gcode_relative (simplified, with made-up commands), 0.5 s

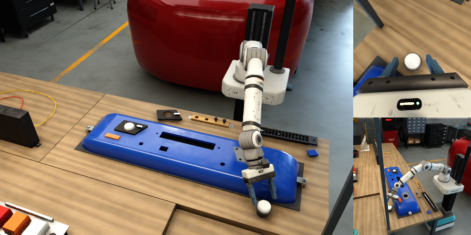R 867 228 83, 49 42 -76, 65 -76 0, 71. Base. Camera 1667 212 1060, -73 -30 -62, -36 93 -2

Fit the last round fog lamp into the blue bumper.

G91 G1 X2.4 Y1.2 Z-23.7 A0.0 B0.1 C-0.5 S71.0
